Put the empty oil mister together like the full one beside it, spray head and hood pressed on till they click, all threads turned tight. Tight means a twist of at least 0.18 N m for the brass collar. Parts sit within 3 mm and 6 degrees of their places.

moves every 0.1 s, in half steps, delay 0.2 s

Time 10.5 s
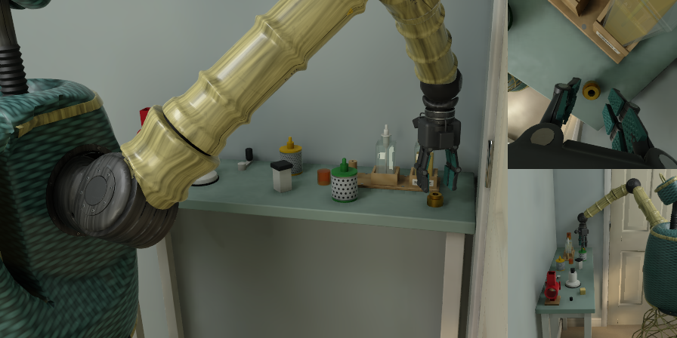C520 R598620547500600500600500506050e544496463

R498498501
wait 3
R498512501
R497526499
R497534499
R500532500
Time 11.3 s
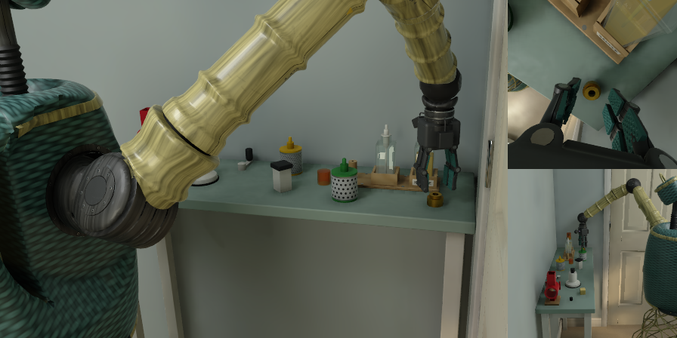C520 R598622547500600500600500506050e544496464

R498522501
R498512501500500500473
R498506501
hold
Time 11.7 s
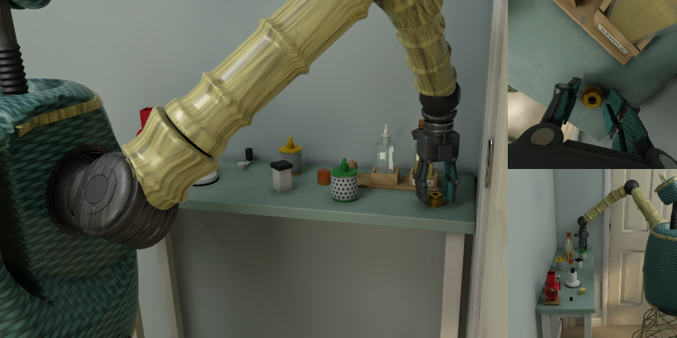C520 R598628547500600500600500506050e546498466

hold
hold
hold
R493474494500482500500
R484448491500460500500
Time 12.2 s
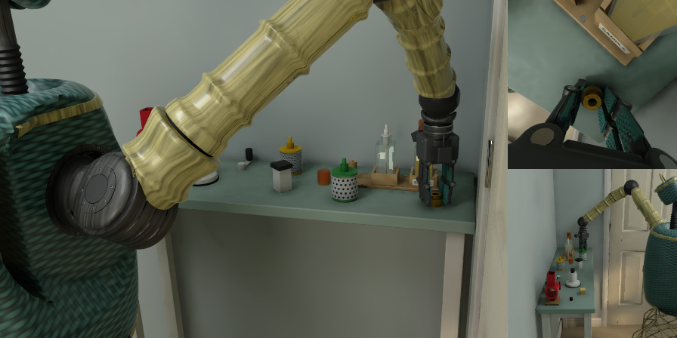C520 R598629547500600500600500506033e546499466

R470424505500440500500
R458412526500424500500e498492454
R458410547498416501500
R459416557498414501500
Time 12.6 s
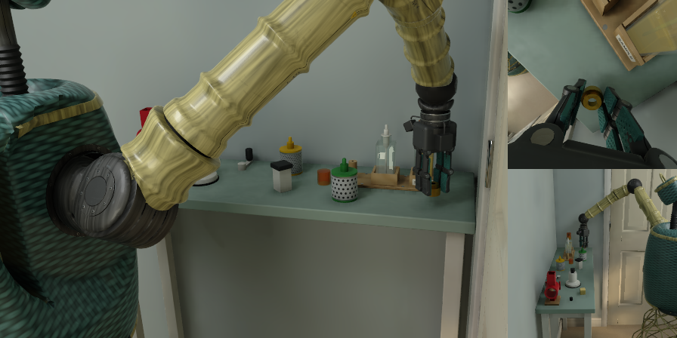C520 R593617547501600500592499540034e545495456

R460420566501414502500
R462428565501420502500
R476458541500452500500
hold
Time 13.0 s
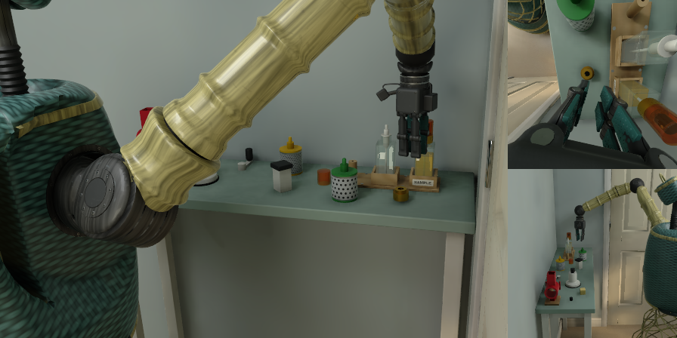C520 R585598560500600500549500587023e545496456

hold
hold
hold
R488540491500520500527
